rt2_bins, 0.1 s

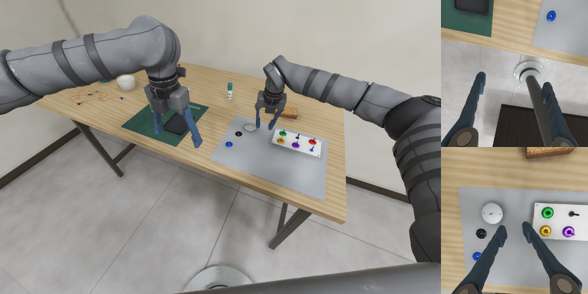R 642 -252 69, 17 -6 -98, -31 -95 1, 35. L 485 84 190, 0 0 -100, -48 -88 0, 124. Camera 98 -8 562, 66 -7 -75, -10 -100 0

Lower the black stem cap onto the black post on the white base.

0 133 144 126 129 127 131 182 128 128 128 128 128 128 0
